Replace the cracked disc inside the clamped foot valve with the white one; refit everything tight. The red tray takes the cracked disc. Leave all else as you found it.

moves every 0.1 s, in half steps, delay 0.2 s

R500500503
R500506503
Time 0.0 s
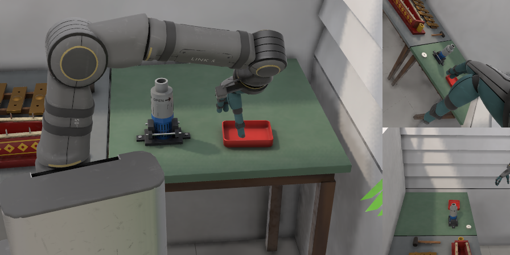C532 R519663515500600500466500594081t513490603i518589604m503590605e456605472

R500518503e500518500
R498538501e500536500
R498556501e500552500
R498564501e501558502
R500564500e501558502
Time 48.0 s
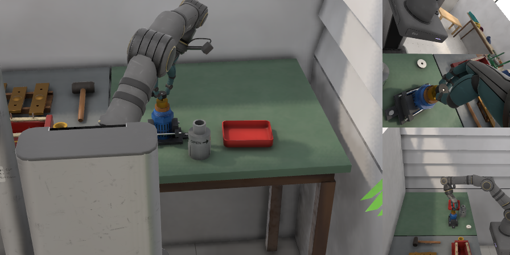C532 R481699608500600500418501443016t512524604i521552605m503554605e479644551

R498500501498536501500t500499500i499502500m500502500
R498500501498568501500t499498500i500502500m500502500
R498498501498604501500t500493500i500507500m500506500
R498498501500632500500i500508500m501505500
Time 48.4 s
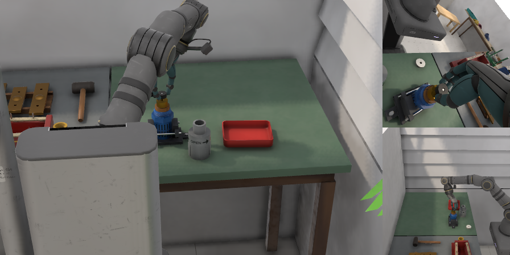C532 R480700608501600500410501456021t512522604i520555605m503556606e479641548

R501498502501648502500t501496500i500506500m502504500
R501498502501656502500t501499500i500502500
R503498500501658502500
R503500500500658500500
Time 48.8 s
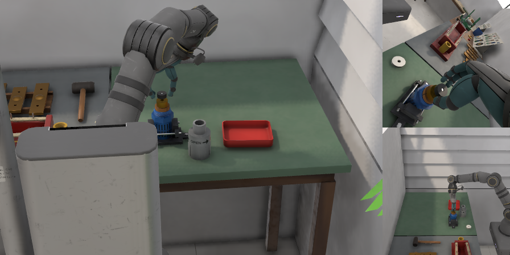C532 R480699608501600500404501529033t512517604i520562605m505561606e476630535

R503500497500658500500
R502500499500654500500
R502500499503634500500
R503498500503612500500
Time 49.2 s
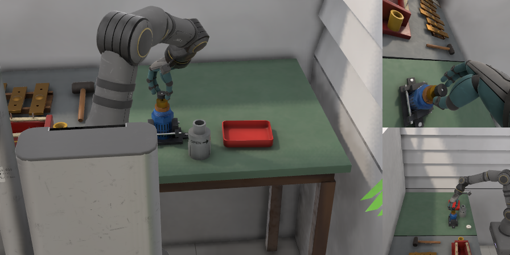C532 R480700608500600498460502592033t512517604i520562605m505562606e464621520

R503498503503594500500
R500498503503586500500
R498498504503584500500
R498498504503584500500
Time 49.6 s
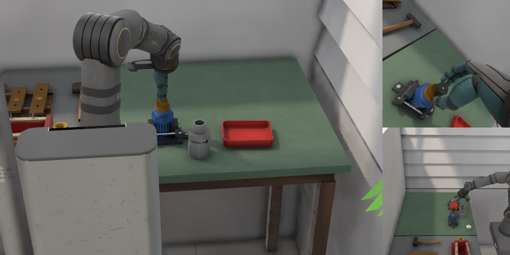C532 R481700607500600499517501599033t512517604i520562605m505562606e458620514

R501498504502584499500
R504498505502594499500
R504498505502616499500
R505496503502638499500
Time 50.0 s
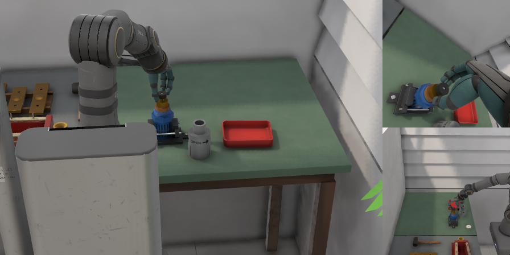C532 R480700608499600499553502585033t512517604i520562605m505562606e457620515

R504496502502652496500
R504496502502658496500
R503498500500658497500
R500500500499660498500
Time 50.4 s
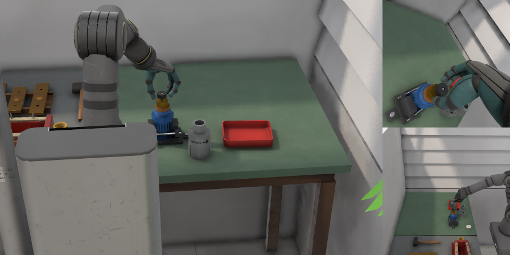C532 R481699608499600500598501518033t512517604i520562605m505562606e459623528

R499502498499658498500
R497502497497650500500
R499500498497634500500
R499500498497604500500
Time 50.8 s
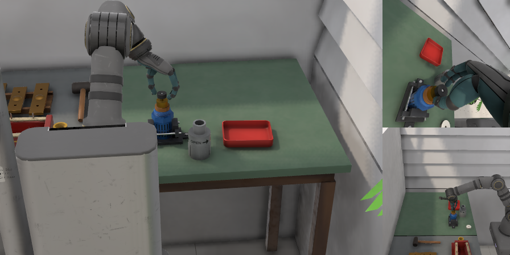C532 R481699608500600501577501436033t512517604i520562605m505562606e460634546

R500498500499564498500
hold
hold
R502500499
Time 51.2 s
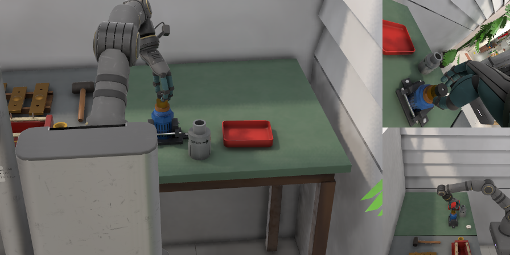C532 R480699608500600500542500409033t512517604i520562605m505562606e461641554

hold
Rt500503500i500498500m500497500
Rt500505500i500495500m500494500
Rt500505500i500495500
Rt500504500i500495500m500494500
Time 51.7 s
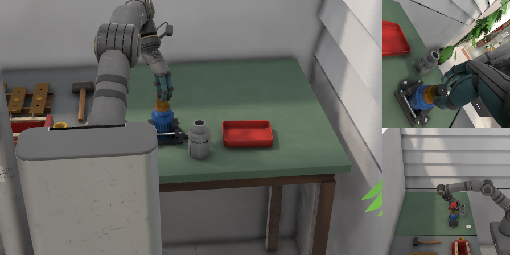C532 R480699608500600500540500408028t513519604i520560605m505559606e462641554

Rt500504500i500495500m500494500
Rt500499500i500495500m500494500
Ri500495500m500499499
Rt500503500i500499500m500498499
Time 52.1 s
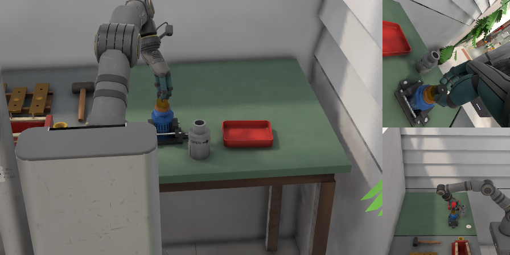C532 R480699608500600500540500409020t513522605i520555605m505554606e462641554

Rt501510498i499497499m500496498
Rt501512497i499495498m500493497
R500500500500496500500
R500500500500472500500i499494498m500493497e501486486
R501498502500440500500t501510498
R501498502500400500500
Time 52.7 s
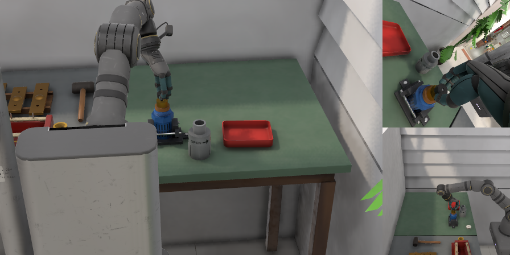C532 R480700608500600500543500410017t513523604i520553605m505552605e462640553

R501498502500372500500t501511497
R501498502500352500500
R501498502500344500500t501512497i499494498m499493498
R500498503500342500500t501514496i499493498m499492497
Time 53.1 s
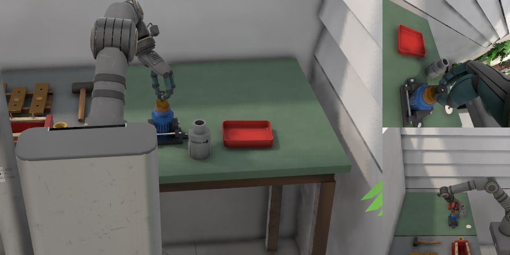C532 R481699608500600500581500442017t513523604i520553605m506552605e460631543

R498498501500342500500t501515496
R498500501500340500500i499493498m500492497
R497500500500342500500
R497500500502362499500
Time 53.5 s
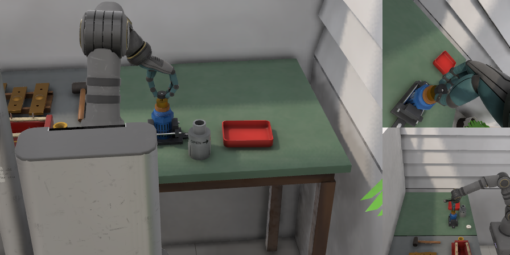C532 R481699608499600500597501524017t513523604i520553605m505552605e458622524

R499498498502386499500
R500500500502406499500
R500500500500414500500
R500500500501418502500i498490497m500490496
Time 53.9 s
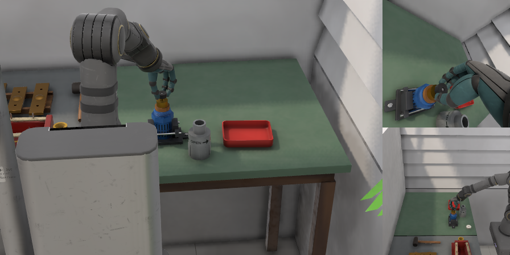C532 R480699608500600499555501584016t513524604i521554605m505553606e457620514

R500500500501418502500
R501500502501418502500
R500500500501410502500
R498500501500388503500
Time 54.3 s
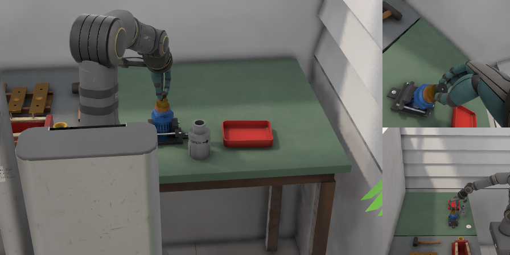C532 R480699608501600499513501599016t513524604i521554605m505553606e459620514

R498498501500366503500
R498498501501348504500
R498498501501342504500e579548595
R500500500501340504500
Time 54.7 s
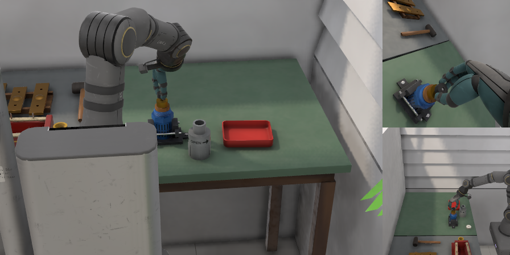C532 R480699608502600499454502589016t513524604i521554605m505553606e465622523

R500500500500340503500
R502500499500340503500t500515496i498493498
R502500499498346501500
R502500499498364501500
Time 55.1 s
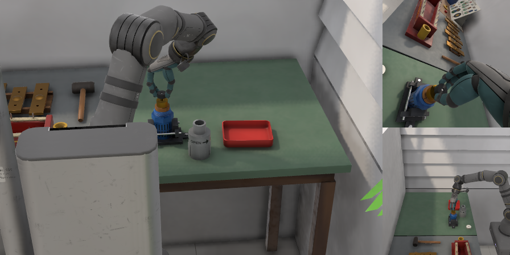C532 R480699608501600500401501510017t513523604i520553605m505552606e477632539

R502500499498390501500
R502500499498430501500
hold
hold
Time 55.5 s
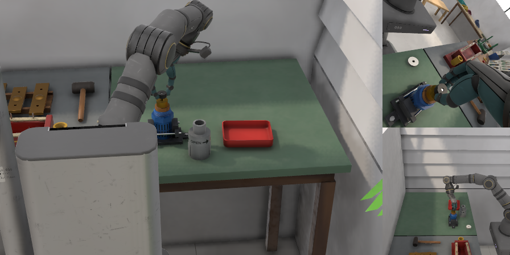C532 R480699608500600500413500451017t513523605i520553605m505552606e479643550

R502500499500496500500
hold
hold
R501500502500502500500t500513496m500492497
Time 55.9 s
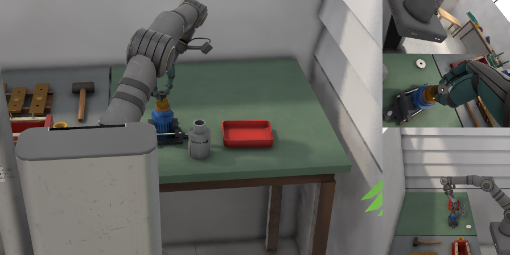C532 R480699608500600500418500442017t512523605i520553605m505552606e479644551

R501500502500504500500t500506498i500497499m500496498
R501500502500506500500t500499500i500501500m500501500
R502500499500512500500t500499500i500501500
R500500500500536500500t500498500i500502500m500501500
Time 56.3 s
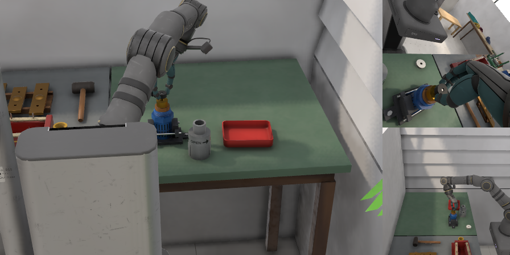C532 R480699608500600500418500443018t512523604i520554605m505552606e479644551

R500500500500566500500t500498500i500502500m500502500
R500498500500604500500t500496500i500504500m500504500
R500498500500630500500t501494500i500506500m500508499
R501498502500648500500t501496500
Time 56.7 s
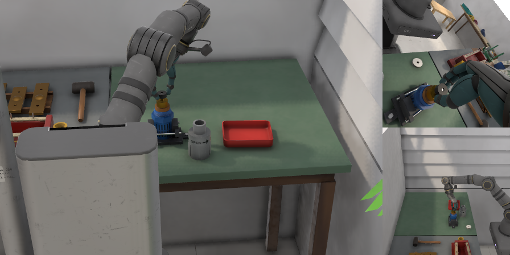C532 R480699608500600500405500469024t512520604i520557606m505556606e479639546

R501498502500656500500t501499500
R503498500500658500500m500501500
R503498500500658500500
R502500499500658500500
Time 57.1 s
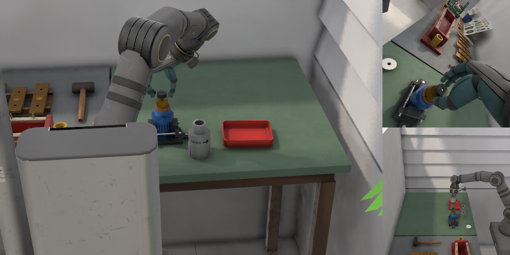C532 R480699608501600500408501539033t513516604i520561606m505562605e473627531

R502500499503654500500
R502500499503634500500
R503498500503612500500
R503498503503594500500
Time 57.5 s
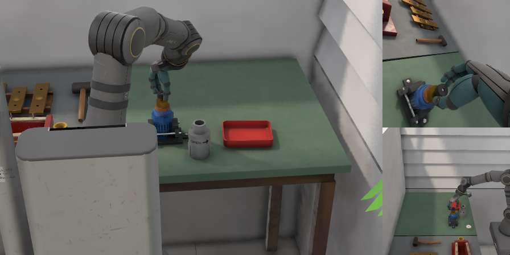C532 R480700608500600498478502597032t513517604i520562606m505562605e462621517

R500498503502586499500
R498498504503584500500
R498498504503584500500
R501498504503584500500
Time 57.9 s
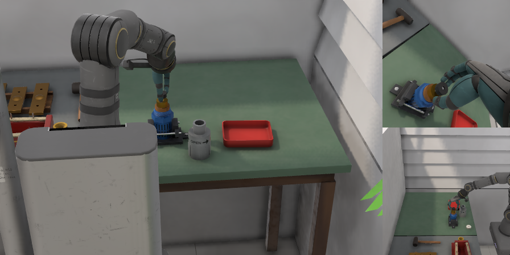C532 R480700607500600499527501596032t513517604i520562606m505562605e458620513

R503498503502594499500
R505498503502616499500
R505496503500638497500
R505496503502652496500
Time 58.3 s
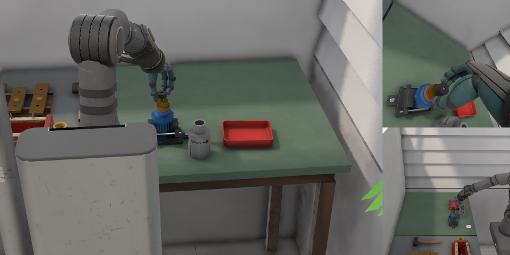C532 R480700608499600499564502577032t513517604i520562606m505562605e457620516

R503496503502658496500
R501500502500660497500
R500500500499660498500
R500502497499658498500
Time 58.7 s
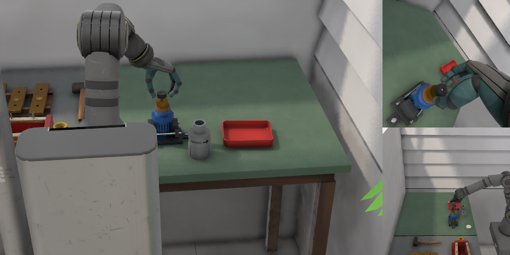C532 R481699608499600500600501507032t513517604i520562606m505562605e459625533

R499500496499650498500
R499500496499634498500
R499500498497604500500
R500500500497564500500
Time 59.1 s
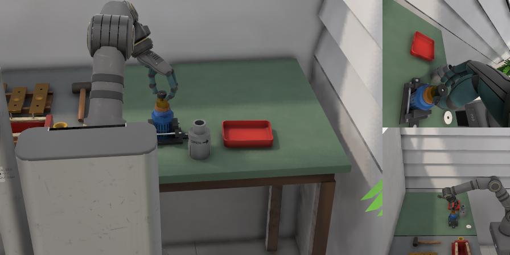C532 R481699608500600501571501429032t513517604i520562606m505562605e460636549

hold
R500498500500510500500
hold
hold
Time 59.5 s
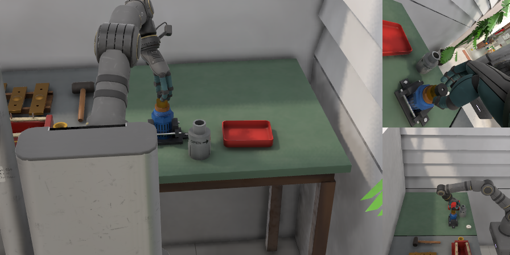C532 R480699608500600500540500409032t513517604i520562606m505562605e462641554

Rt500502500i500497500m500498500
Rt500505500i500494500m500495500
Rt500505500
Rt500505500i500494500m500495500
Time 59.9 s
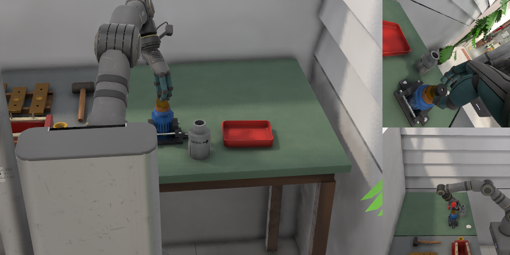C532 R480699608500600500540500408026t513520604i520558606m505559605e462641554

Rt500504500i500494500m500495500
Rt500499500i500494500m500495500
Ri500499500m500495500
Rt500501500i500497499m500499500
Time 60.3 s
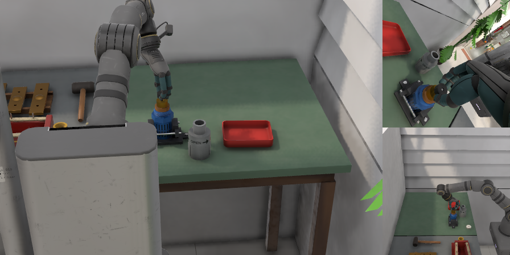C532 R480699608500600500540500408020t513520605i520553606m505553606e462641554

Rt501508498i499495498m500499499
Rt501514497i499492498m500496498
R501500502500496500500t501517495i498491497m500494497
R501500502500472500500e501486486
R501500502500440500500t502513497
R501500502500400500500t502510498i499492498m500496499
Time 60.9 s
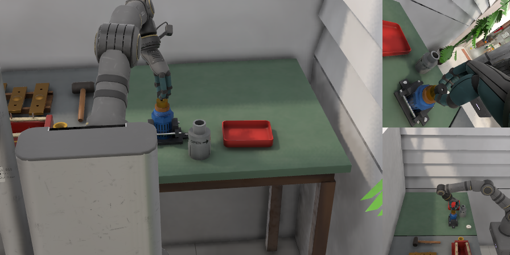C532 R480699608500600500546500411017t512523604i520553606m505552605e462640553

R501500502500372500500
R501498502500352500500
R501498502500344500500t502513497m500495498
R500500503500342500500t503514496i498491497m500494497
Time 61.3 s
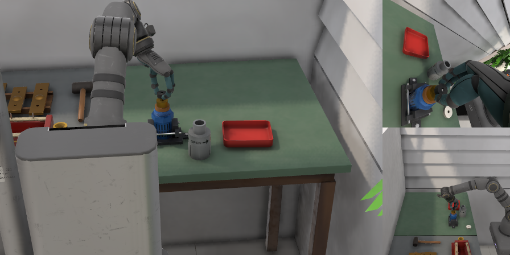C532 R481699608500600500592500460017t512522604i520552606m505553605e460631543

R498500501500340500500t503516495
R498500501500340500500
R497500500500342500500
R497500500500362500500i499490497m499494498
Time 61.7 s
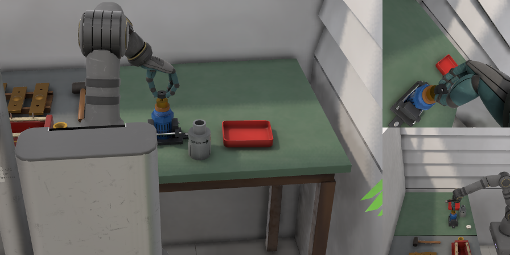C532 R481699608499600499589501545017t513523604i520552606m506552605e458622524

R498500501502384499500
R498500501503404500500
R498500501503412500500
R500500500501416502500
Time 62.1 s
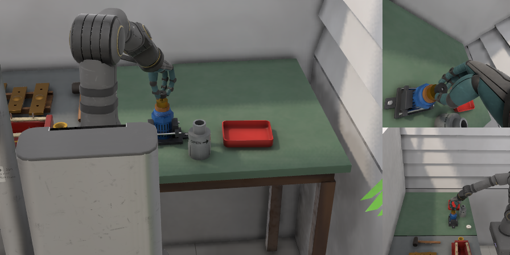C532 R480699608500600499544501590017t513524604i521553606m505553605e457620514

R501500502500418500500
R500500503500418500500t502513497i497488496m500492497
R498500501501408502500
R498500501500386503500
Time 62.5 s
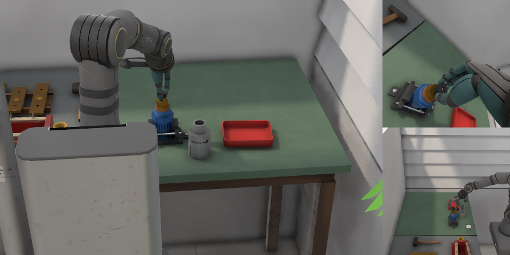C532 R481699608501600499501501600017t513524604i521554606m505553605e459620514

R498500501501362504500
R498500501501348504500
R498500501501340504500e579550595
R497500500500340503500
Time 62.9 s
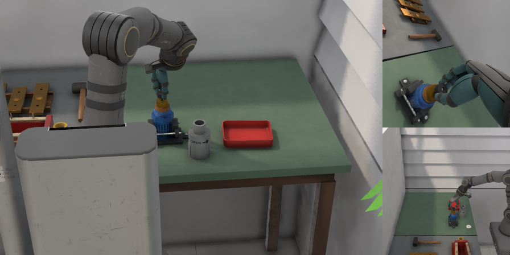C532 R480699608502600500435501576017t513524605i520553606m505552605e466622523

R499500498500340503500
R500500497498340504500
R502500499497346503500
R502500499498364501500
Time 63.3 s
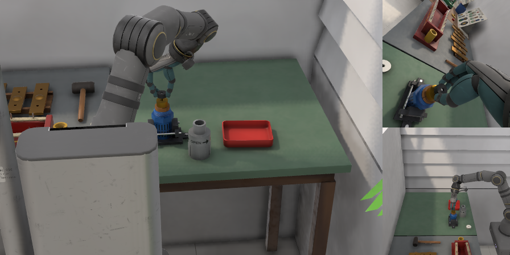C532 R480699608501600501400501509017t513523605i520552606m505552605e477633539

R502500499498392501500t502516495i499490497m500495498
R502500499498434501500
Rt502514496i499491497m500496498
Rt501511497
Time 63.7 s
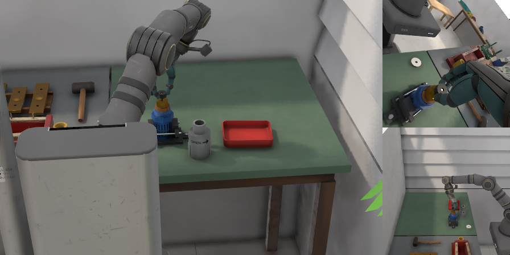C532 R480699608500600500416500446016t513523605i521552606m505552605e479643550

Rt502513496m500495498
R502500499500500500500t502515496i498490497
Rm500494498
Rt503513496i498492497m500495498
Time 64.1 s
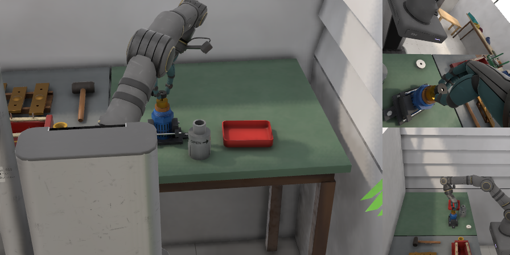C532 R480699608500600500419500442017t512523604i521552606m505552605e479644551

Rt501505499i499496499m500498499
R502500499502504499500t500499500i500501500m500501500
R502500499502506499500t500499500
R500500500500510500500t500498500i500502500m500502500
R500500500500532500500t500498500i500502500m500502500
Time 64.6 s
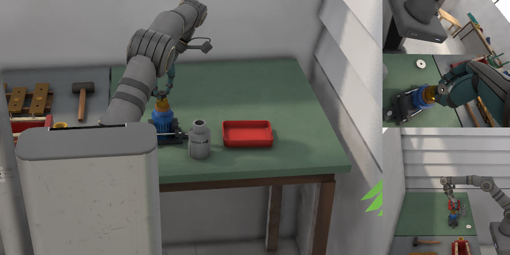C532 R480699608500600500418500443020t512521605i521554606m505554605e479644551

R501500502500560500500t501496500i500505500m500505500
R501498502500598500500t501494500i500508500m500507500
R500498500500626500500t501497500i500506499
R500498500500646500500
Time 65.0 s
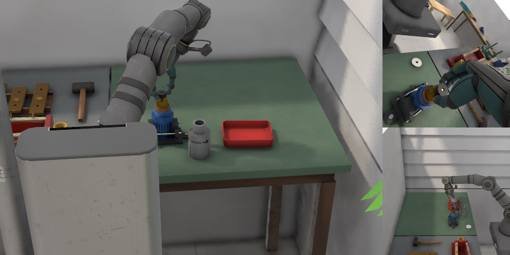C532 R480699608501600500404501474031t512516605i521560606m505560605e479640547

R500498500501654502500t500501500
R501498502501658502500i499500500
R503498500501658502500
R503498500500658500500
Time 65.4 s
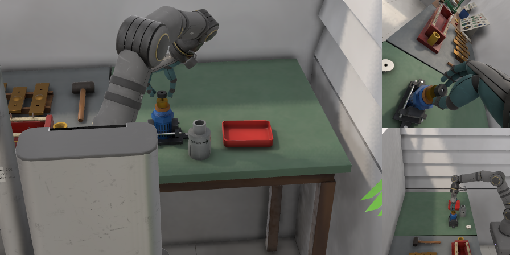C532 R480699608500600500416500554032t512517605i520562605m505562605e474628532

R503500497500656500500
R502498499500640500500
R503498500503618500500
R501498502503598500500
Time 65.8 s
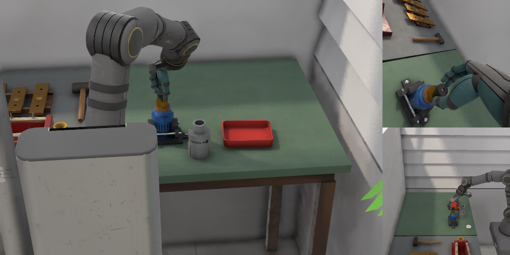C532 R480699608500600498483502598032t512517605i520561605m505562605e462621518

R500498503503588500500
R498498504502584499500
R498496504502582499500
R501498504502584499500
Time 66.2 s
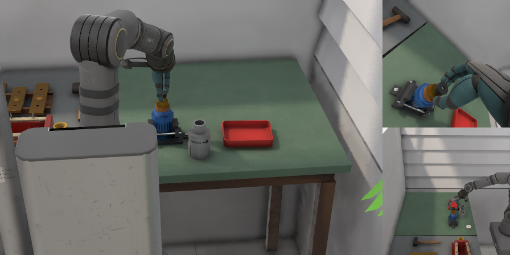C532 R480699607499600499531502595032t512517605i520561605m505562605e458620513

R504496505502590499500
R504498505502612499500
R504496505503634497500
R505496503503650497500
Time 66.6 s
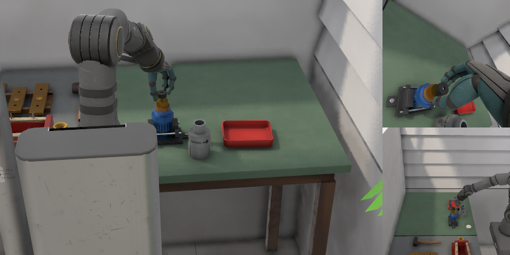C532 R480699608499600498567502574032t512517605i520561605m505562605e457620516

R504496502502658496500
R503498500500658497500
R500500500499660498500
R499500498499658498500
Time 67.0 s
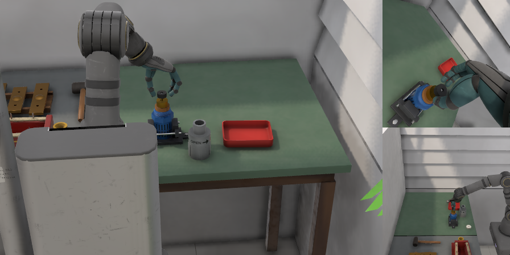C532 R481698608499600500600501500032t512517605i520561605m505562605e459625531

R499500498499654498500
R497500497499636498500
R499500498497612500500e522560565
R499498498497570500500
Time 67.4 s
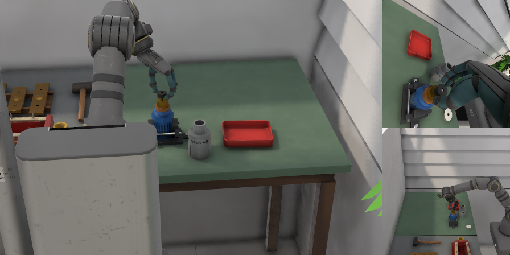C532 R480699608500600501567501425032t512517605i520561605m505562605e460636549

R502498499
hold
R500500500500504500500
hold
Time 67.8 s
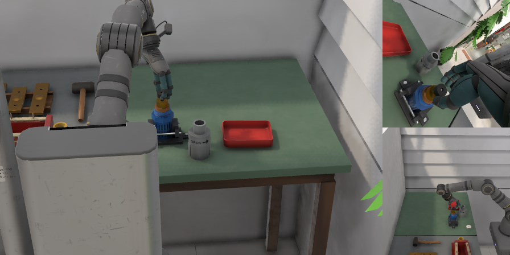C532 R480698608500600500541500409032t512517605i520561605m505562605e463641553

hold
Rt500502500i500499500m500499500
Rt500505500i500496500m500495500
Rt500505500i500496500
Rt500505500i500496500m500495500
